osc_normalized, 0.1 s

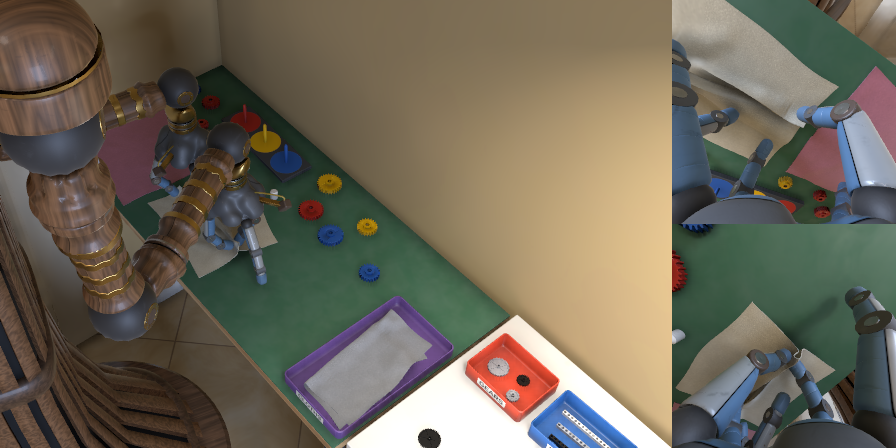R 401 103 815, 1 -1 -100, -100 -8 -1, 0, tips 0 1 176, 115 0 177, 0 21 176, -116 0 177. L 358 291 819, 0 0 -100, -100 2 0, 57, tips 0 38 179, 145 0 158, 0 -38 179, -146 0 158. Base. Camera 47 -1104 2297, 29 59 -75, 91 -41 3

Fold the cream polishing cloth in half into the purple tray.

[0.000, 0.000, 0.000, 0.000, 0.000, 0.000, 1.00, 0.000, 0.000, 0.000, 0.000, 0.000, 0.000, 0.000, 0.000, 0.000, 0.000, 0.000, 0.000, -0.017, -0.006, -0.009, -0.002, 0.006, 0.010, 0.41, 0.000, 0.000, 0.000, 0.000, 0.000, 0.000, 0.000, 0.000, 0.000, 0.000, 0.000, 0.000, 0.000, 0.000, 0.000]
